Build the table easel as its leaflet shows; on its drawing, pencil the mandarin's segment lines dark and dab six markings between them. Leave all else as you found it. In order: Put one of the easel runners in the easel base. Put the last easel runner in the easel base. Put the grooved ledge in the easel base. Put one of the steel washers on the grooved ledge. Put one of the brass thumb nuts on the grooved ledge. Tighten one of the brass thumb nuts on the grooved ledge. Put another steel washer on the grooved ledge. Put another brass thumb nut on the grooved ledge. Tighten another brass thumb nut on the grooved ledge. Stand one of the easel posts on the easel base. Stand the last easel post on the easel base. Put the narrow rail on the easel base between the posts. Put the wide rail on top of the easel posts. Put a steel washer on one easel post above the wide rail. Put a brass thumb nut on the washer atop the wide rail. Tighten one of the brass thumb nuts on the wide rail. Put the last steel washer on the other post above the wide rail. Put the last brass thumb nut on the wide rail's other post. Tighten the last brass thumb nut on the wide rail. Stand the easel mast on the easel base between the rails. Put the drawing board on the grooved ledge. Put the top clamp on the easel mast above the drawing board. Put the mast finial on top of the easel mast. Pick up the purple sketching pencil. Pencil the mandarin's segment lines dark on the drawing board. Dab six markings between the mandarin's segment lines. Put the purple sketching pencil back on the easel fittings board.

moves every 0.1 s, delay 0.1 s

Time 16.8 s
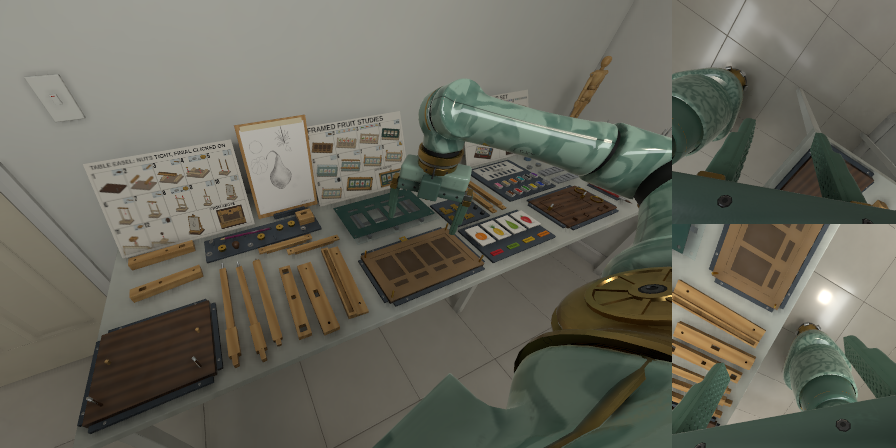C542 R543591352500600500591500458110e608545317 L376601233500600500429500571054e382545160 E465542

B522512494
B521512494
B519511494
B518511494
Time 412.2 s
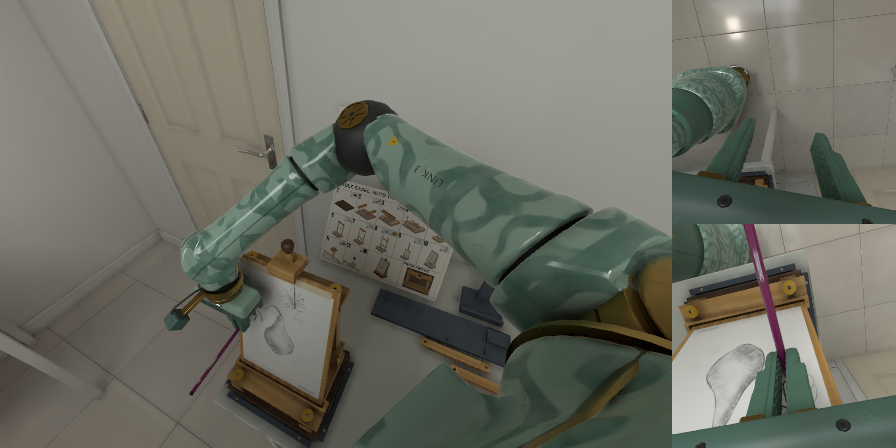C542 R452632319500600500410500543006e511538333 L372602239500600500429500571054e379550166 E465542

hold
hold
hold
R499498496
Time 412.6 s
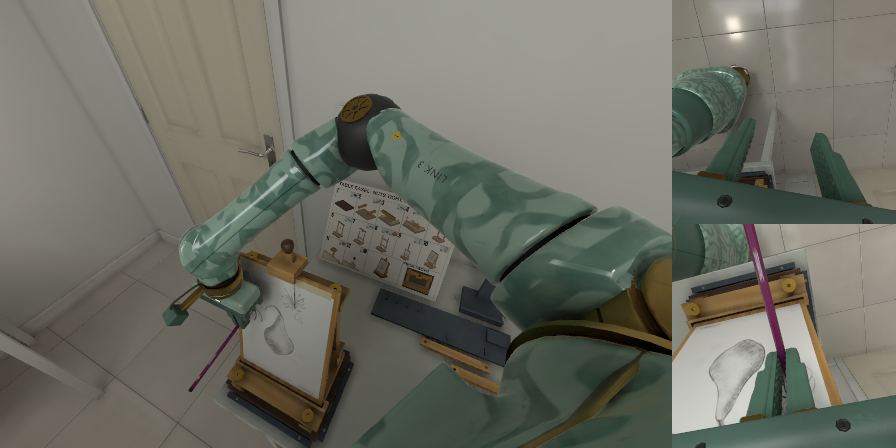C542 R452630320500600500410500543006e512536333 L372602239500600500429500571054e379550167 E465542

R496499494
R487508498
R481517503
R487514506
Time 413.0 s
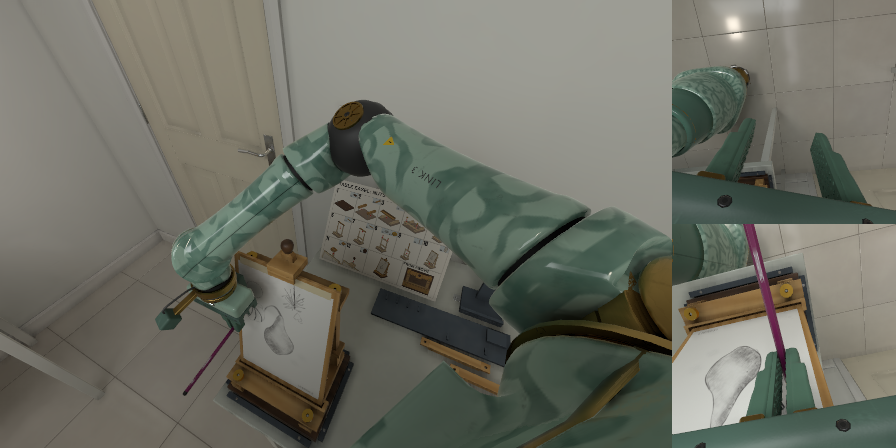C542 R448633319500600500410500543006e509538332 L372602239500600500429500571054e378550167 E465542

R496506506
R502501504
R503499502
R503497501
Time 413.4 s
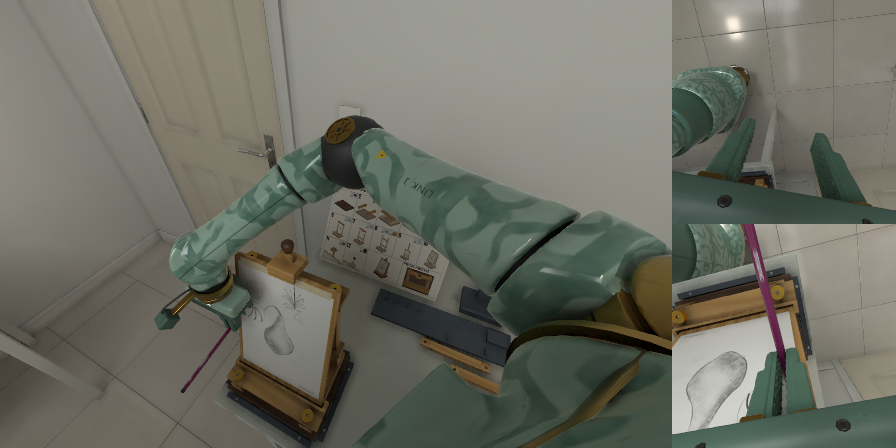C542 R447635320500600500410500543006e507542331 L372602239500600500429500571054e378550166 E465542

R504496501
R506495500
R506494500
R506494500
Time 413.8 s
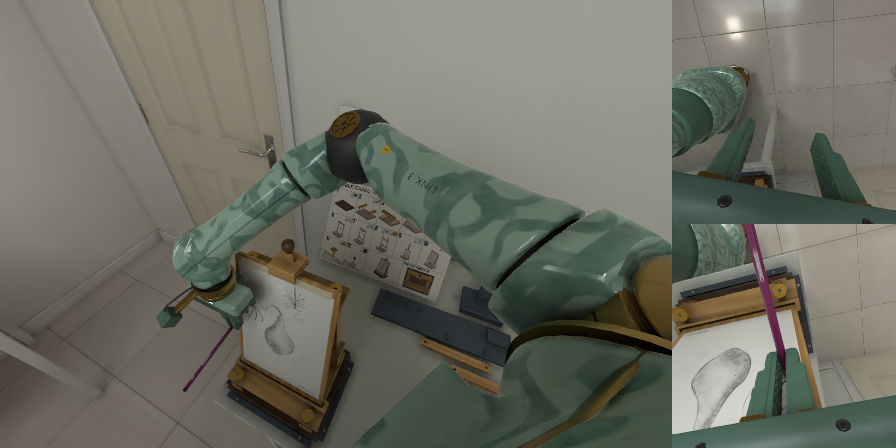C542 R448634320500600500410500543006e509541331 L372602239500600500429500571054e379550166 E465542

R506494500
R507495499
R507496499
R508496498
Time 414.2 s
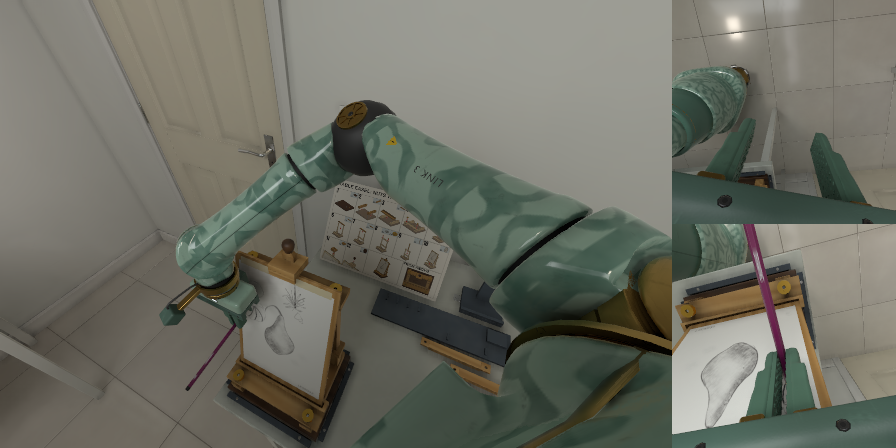C542 R451631320500600500410500543006e511538333 L372602239500600500429500571054e379550166 E465542

R507496498
hold
hold
R499499496e495496497
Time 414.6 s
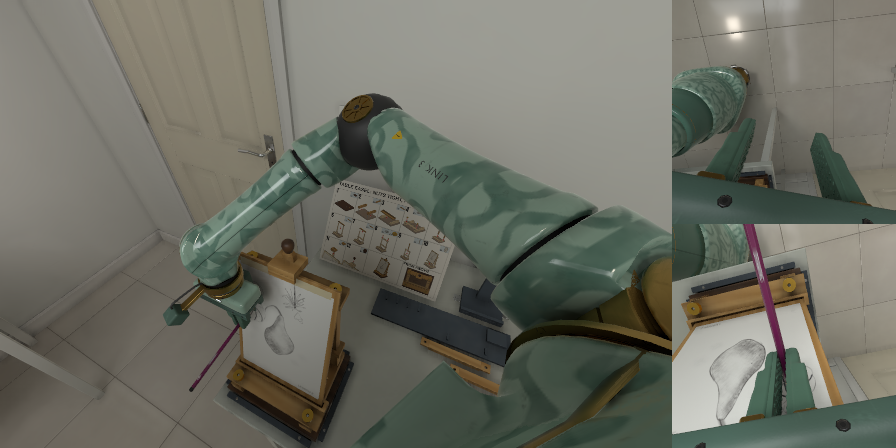C542 R452630320500600500410500543006e512536333 L372602239500600500429500571054e378550167 E465542

R496499494
R487508497
R480517503
R486514506
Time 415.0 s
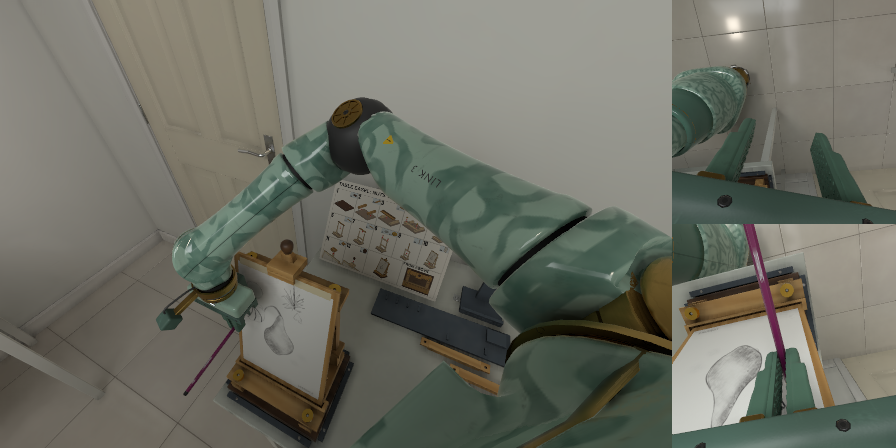C542 R449633319500600500410500543006e509537332 L372602239500600500429500571054e378550167 E465542

R496506506
R502501504
R502499502
R503497501
